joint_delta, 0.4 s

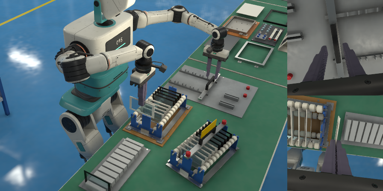R joints 123 41 -106 119 -66 85 -107, 364 -152 218, 0 -1 -100, 0 -100 1, 1. L joints 80 64 -81 87 86 -90 -67, 487 414 89, 0 0 -100, -100 0 0, 37. Torso joints 351. Base. Camera 937 -1163 1116, -39 70 -60, 86 51 3

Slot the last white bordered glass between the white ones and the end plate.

R454377511461480446577499 L500500500500501500500500 B500500500
